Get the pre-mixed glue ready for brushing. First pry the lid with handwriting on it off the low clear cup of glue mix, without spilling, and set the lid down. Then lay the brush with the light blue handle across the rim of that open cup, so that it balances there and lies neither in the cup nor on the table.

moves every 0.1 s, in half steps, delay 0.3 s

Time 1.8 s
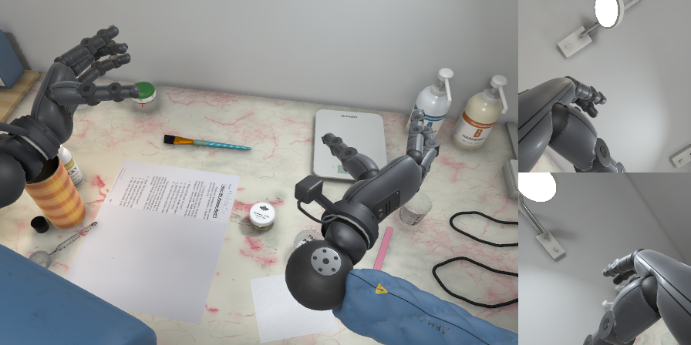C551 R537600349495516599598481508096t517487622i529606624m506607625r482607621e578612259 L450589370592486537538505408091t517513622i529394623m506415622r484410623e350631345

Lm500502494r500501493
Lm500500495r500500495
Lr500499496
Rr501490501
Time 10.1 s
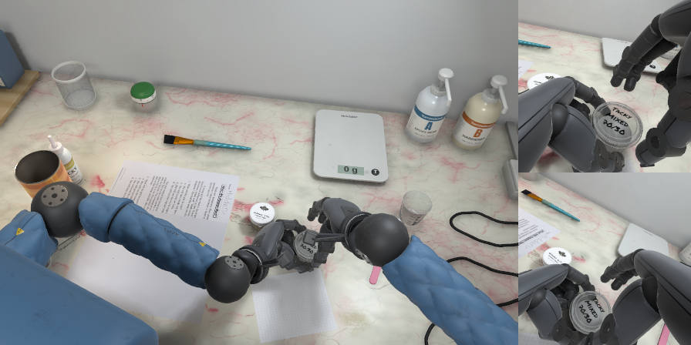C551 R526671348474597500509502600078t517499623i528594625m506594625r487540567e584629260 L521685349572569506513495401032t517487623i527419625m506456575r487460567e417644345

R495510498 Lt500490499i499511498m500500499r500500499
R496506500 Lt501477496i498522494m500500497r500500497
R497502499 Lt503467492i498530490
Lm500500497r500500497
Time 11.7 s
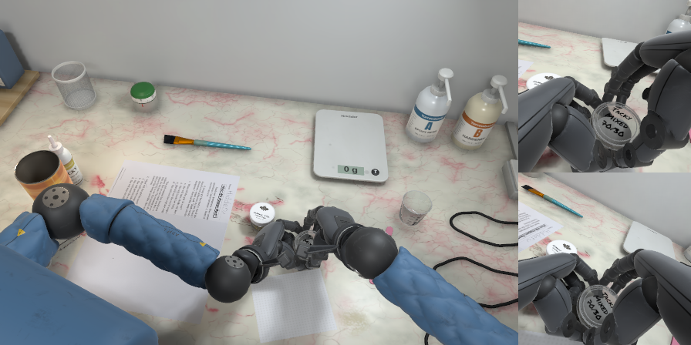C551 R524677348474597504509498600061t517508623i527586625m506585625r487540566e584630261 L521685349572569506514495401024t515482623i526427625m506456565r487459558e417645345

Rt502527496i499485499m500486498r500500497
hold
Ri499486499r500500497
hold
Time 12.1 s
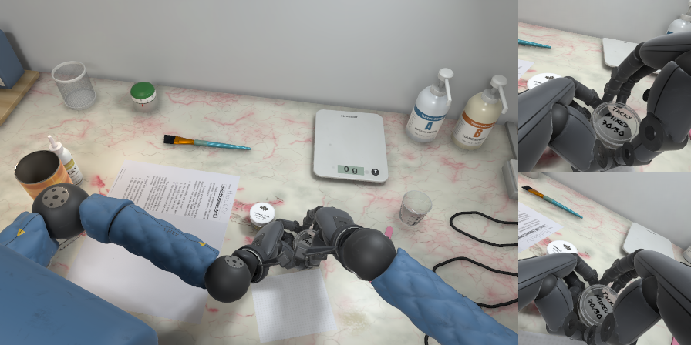C551 R524677349475597505509498600058t517511624i527585625m506585624r487540563e584631260 L521685349572569507514495401025t515482623i526427625m506455563r487458557e417645345

L499498498
Rr500501498
R499492498498498501500
R498486501496498502500
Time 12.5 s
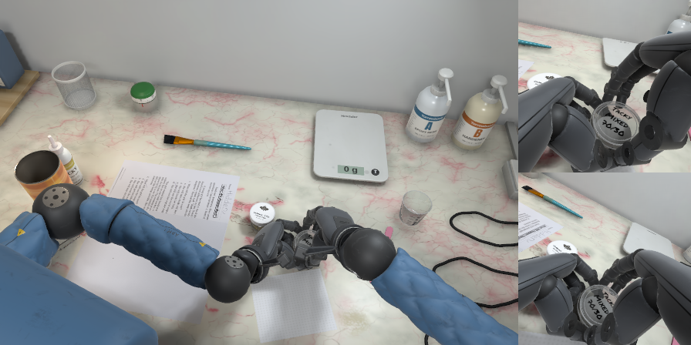C551 R524677349475597505509498600057t516510624i527585625m506584625r487540559e584631260 L521685349572569507514495401025t515482623i526426625m506455563r487458557e417645345

R498480501496500500500r500501499e498492510
R501470502e499494507
R504464500497500499500 Lt504466490i497534488r500499499
R509460500498500501500t504527495i499485498m500496499r500501499
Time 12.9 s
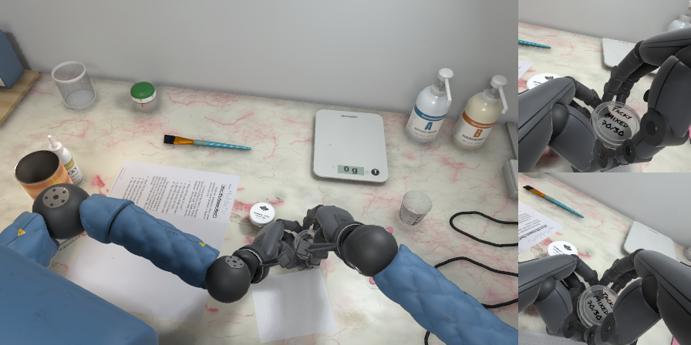C551 R524676349474597502508500600057t516510624i527584625m506584625r487541558e584630261 L521684349572569507514495401025t516482623i526427625m506455563r487458557e417645345

R509462500
R508472498i499482499m500498500
R504482498t504523496
R501488497
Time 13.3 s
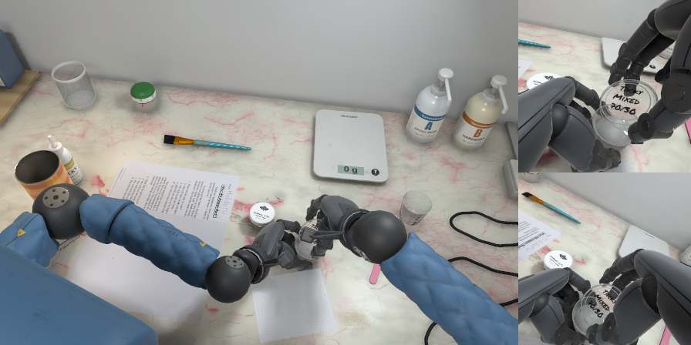C551 R526668349474596501508501600051t515514624i527587625m506576623r486543557e584628261 L521685349572569506514495401024t514482623i526427625m506455563r486457556e417645345

Rt504521497m500497499
hold
R497498499
hold
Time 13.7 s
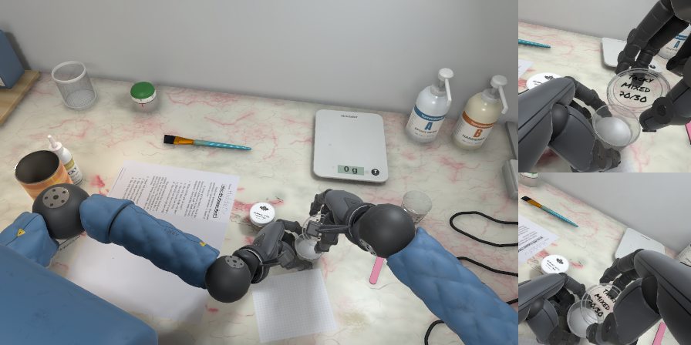C551 R527665349474596501508502600052t516514623i527588625m506578624r486543556e583628261 L521685349572569506514495401024t514482623i526427625m506455563r486457556e417645345

hold
Rt504523496
R503498496 Lt505469492i498530490m500500501r500500501
R511500495501500502500 Lt503487498i499513497m500501505r500501505
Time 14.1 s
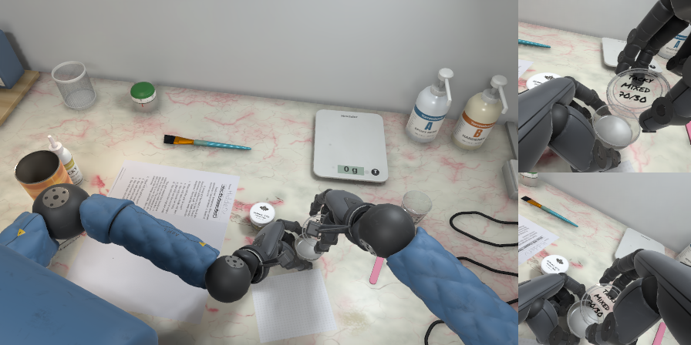C551 R527665349474596501508502600052t516514624i527587625m506577624r486543556e583628261 L521685349572569506514495401024t514482623i526427625m506455563r486457556e417645345

R524502491503500505500 Lt503507500i501492500m500501510r500504507
R539506488503500507500 Lt502514500i501484500m500500508r500501507
R547510486504500509500 L497496499t502516500i502483500m500500506r500500506
R550516485503500510500 L493490499t500511500i501489500m500500503r500500504e496510502
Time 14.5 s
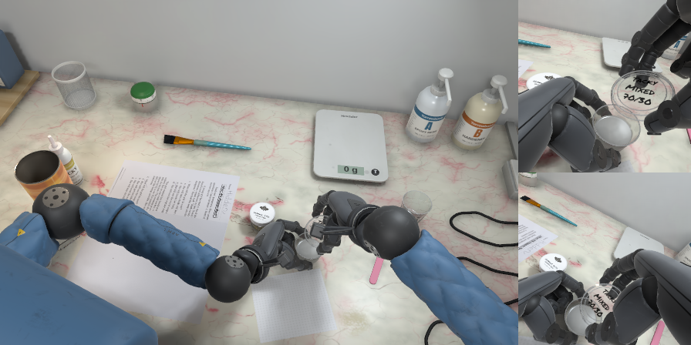C551 R529666348472596501508501600052t517514624i527587625m506577624r486543556e584629259 L521685349572569506514495401025t515483623i526426625m506456566r487458559e417645345

R549522485503500510500 L486484498t500504500i500498500e489518505
R541530489504500509500 L479478497t500499500e484522508
R531536490503500507500 L472468498e480514510
R522538491502500504500 L469456500501500502500t500499500e478492510
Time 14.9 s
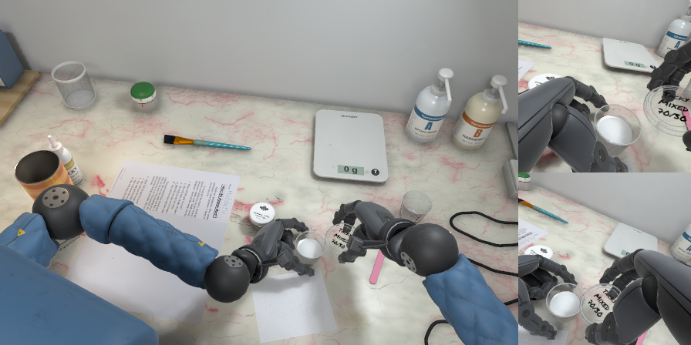C551 R539669346466594504508499600052t517514624i527587625m506577624r486543556e586639251 L520684349572569506514495401049t517498624i528409625m506456574r487460566e416646345

R513536494501500502500 L469446508498498505500e479472508
R507532497501500502500 L471438518498496510500e485454505
R503524496t504524496m500497500 L472436534497496517500e485430501
R501518497 L472440553493496523500e487416495
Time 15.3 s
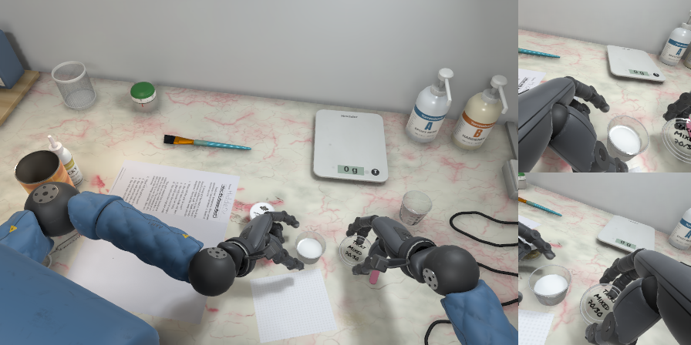C551 R546678344461592505508497600052t517514624i527587625m506577624r486543556e585649244 L515677349571570507514495401047t517497624i527410625m506456575r487460567e412647347

R497510499 L472444567493494528500e494416487
R497506499 L473454577492492530500e505432482
R498500496 L475458577494492529500e515454481
R498500496 L478466569495494527500e525476483
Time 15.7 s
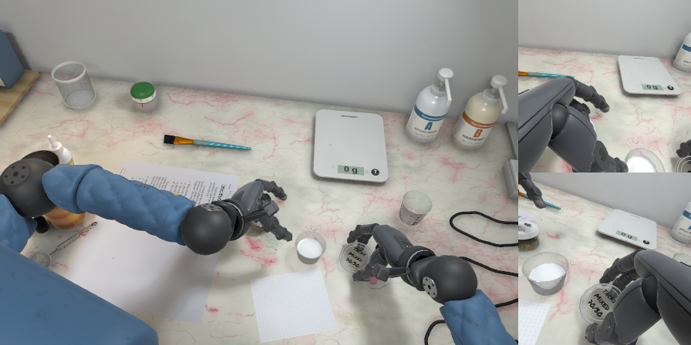C551 R547683344460592506508497600052t517514624i527587625m506577624r486543556e585651242 L508664359560580506518494402047t517497624i527410625m506456575r487460567e408632347

L482476555495496522500e526488485
R499500498500502500500 L488482535498496514500
L491488518499498507500
hold
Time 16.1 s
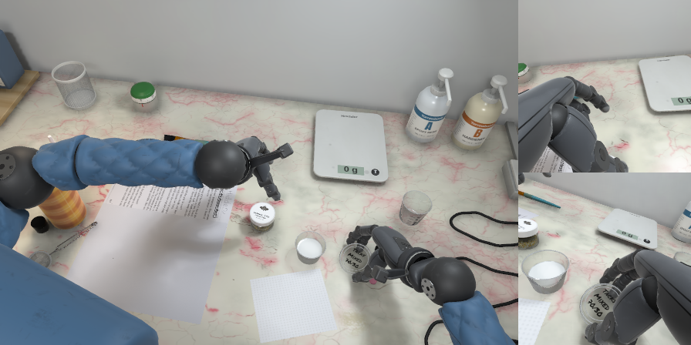C551 R547684344460592506508497600052t517514624i527587625m506577624r486543556e585651242 L503657375541591504525493403047t517497624i527410625m506456575r487460567e410621343

R496498497 L498498501
hold
hold
Le502488495
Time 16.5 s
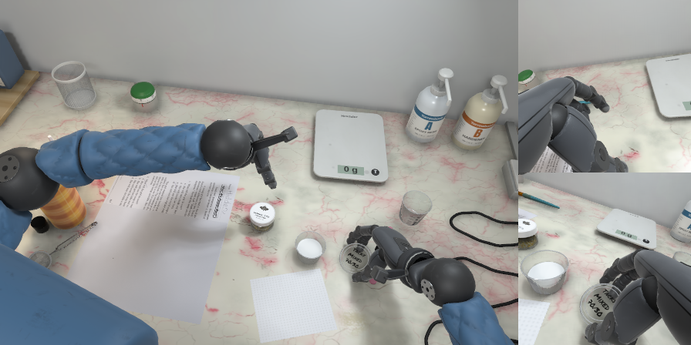C551 R547684344460592507509496600052t517514624i527587625m506577624r486543556e585651242 L501655379536593503526493404047t517497624i527410625m506456575r487460567e413620342

Le503470488
Le505458478
Re502494508 L498496496e508454474
Le509440464
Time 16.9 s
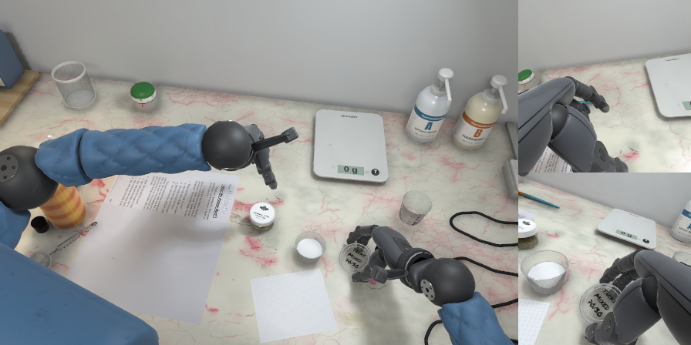C551 R547684344460592507509497600052t517514624i527587625m506577624r486543556e585651241 L502655379536593504526494404047t517497624i527410625m506456575r487460567e413618341

Le512450465
Le516462468
Le518464464
Le521470465
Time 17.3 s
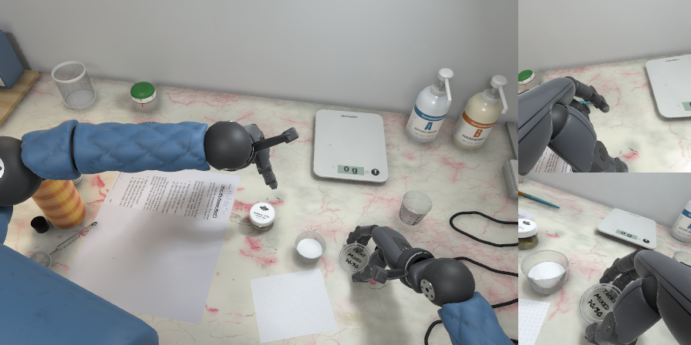C551 R547684344460592507509497600052t517514624i527587625m506577624r486543556e585651242 L502655379536593504526494404047t517497624i527410625m506456575r487460567e413608336

Le517476467
hold
hold
L496498500
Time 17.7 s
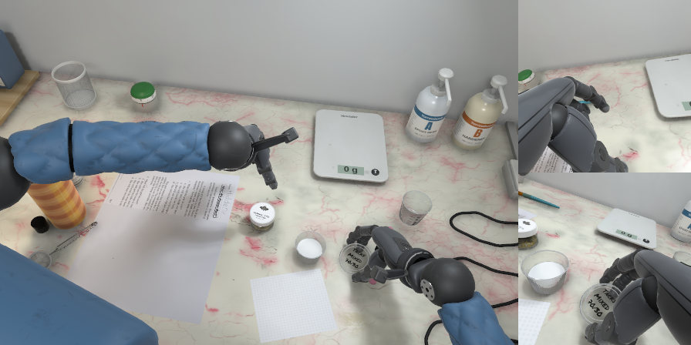C551 R547684344460592507509497600052t517514624i527587625m506577624r486543556e585651242 L502655379536593504526494404047t517497624i527410625m506456575r487460567e416598328

hold
hold
Rt502516497i499488499m500499500 L491500504t500496500i500502500
Rt500504500i500497500 L480502514t500491500i499508500
